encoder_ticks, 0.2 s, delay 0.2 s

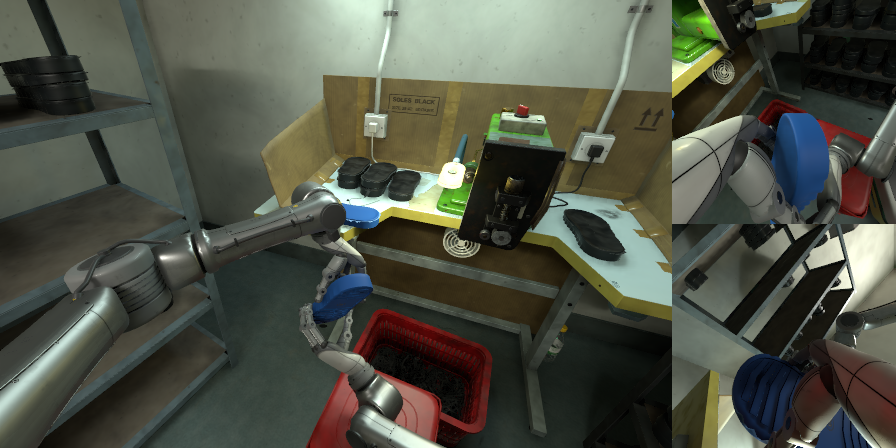R joints 26 16 -60 72 40 50 -95, 667 23 684, 92 11 37, -26 89 39, 104, tips 9 -10 132, 25 112 135, 7 109 136, -11 107 132. L joints 72 27 -61 81 86 -79 9, 646 -13 764, -40 19 -90, -43 82 37, 96, tips 10 4 134, 26 -107 136, 7 -109 136, -11 -43 71. Torso joints 559. Base. Head 0 32. Camera 145 0 1279, 84 0 -54, 0 -100 0
2340,2229,1361,2871,2506,2619,971,104,9,-10,132,25,112,135,7,109,136,-11,107,132,2867,2355,1354,2968,3032,1148,2146,96,10,4,134,26,-107,136,7,-109,136,-11,-43,71,559,0,0,2048,2048,2414

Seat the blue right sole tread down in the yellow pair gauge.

2340,2230,1362,2873,2506,2616,969,89,6,35,133,24,94,139,7,92,136,-10,100,133,2867,2355,1354,2968,3031,1148,2146,94,9,7,134,26,-101,136,7,-105,136,-11,-43,71,559,0,0,2048,2048,2414
